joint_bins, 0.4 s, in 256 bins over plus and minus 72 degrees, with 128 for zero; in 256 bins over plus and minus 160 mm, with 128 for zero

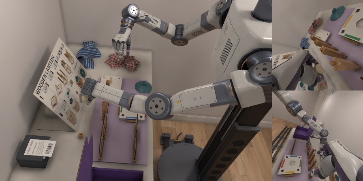R joints 26 30 -8 97 84 -88 -37, 513 -182 283, -11 35 -93, 42 86 28, 35, tips 15 12 125, 15 81 126, 6 44 75, -10 40 66, -21 39 60. L joints 55 -1 -54 33 77 -54 -91, 670 -39 100, 32 -2 -95, 14 99 3, 19, tips 15 -22 124, 15 -69 125, 7 -44 65, -10 -40 58, -20 -38 54. Torso joints 856. Base. Camera 477 733 997, -3 -69 -72, -100 -4 8

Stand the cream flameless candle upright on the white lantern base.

128 128 128 128 128 128 128 93 128 128 128 128 128 128 128 128 128 128 128 128 128 128 128 129 132 127 138 126 125 136 12 128 128 128 128 128 128 128 128 128 128 128 128 128 128 128 128 128 128 128
